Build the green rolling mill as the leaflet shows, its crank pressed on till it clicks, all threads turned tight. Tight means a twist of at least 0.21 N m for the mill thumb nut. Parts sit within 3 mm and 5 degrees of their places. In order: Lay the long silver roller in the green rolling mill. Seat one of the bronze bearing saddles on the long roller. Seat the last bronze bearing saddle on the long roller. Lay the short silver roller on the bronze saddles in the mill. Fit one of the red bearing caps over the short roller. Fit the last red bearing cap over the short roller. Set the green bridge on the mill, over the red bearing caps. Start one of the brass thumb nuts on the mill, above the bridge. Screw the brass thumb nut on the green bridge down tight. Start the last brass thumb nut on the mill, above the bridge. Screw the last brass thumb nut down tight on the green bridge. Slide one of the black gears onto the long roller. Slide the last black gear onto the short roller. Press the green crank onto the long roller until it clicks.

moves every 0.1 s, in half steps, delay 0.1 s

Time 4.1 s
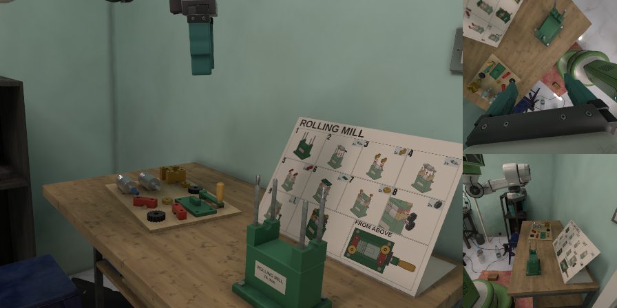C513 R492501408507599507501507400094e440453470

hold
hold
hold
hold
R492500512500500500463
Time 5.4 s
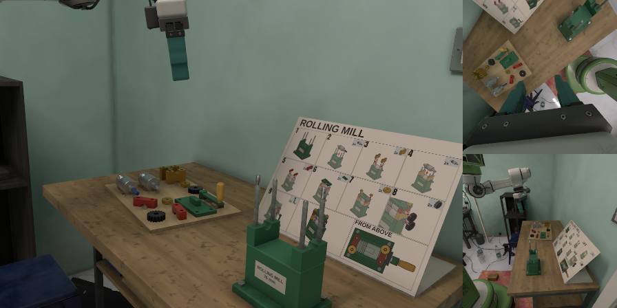C513 R478505434514598515520512403057e411457482

R452518600515454466500
R453518598509452465500
R453520596505452466500
R450524594498452472500
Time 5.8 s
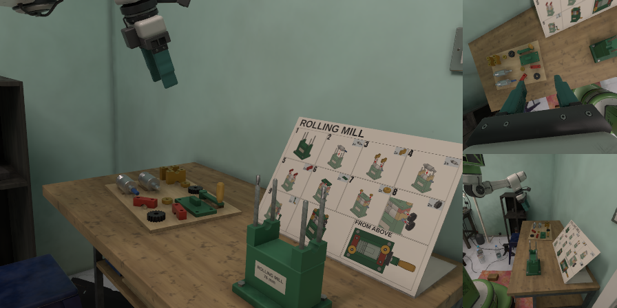C513 R468509456529590532554512417057e383463484

R448526593490450473500
R448530591483448477500
R447532589479448480500e417556464
R451536588479450480500e427556462
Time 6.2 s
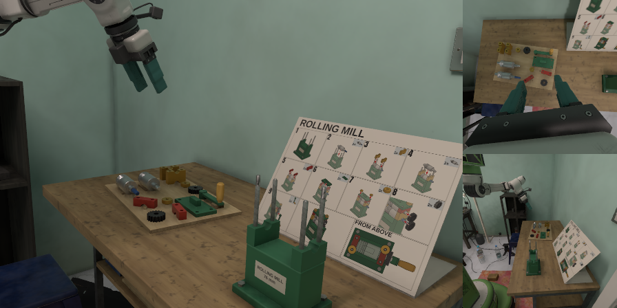C513 R457515476533586538581495442057e360475478

R449538586479450480500e443556461
R450542584476450485500
R450546582474450491500
R451550578469452498500
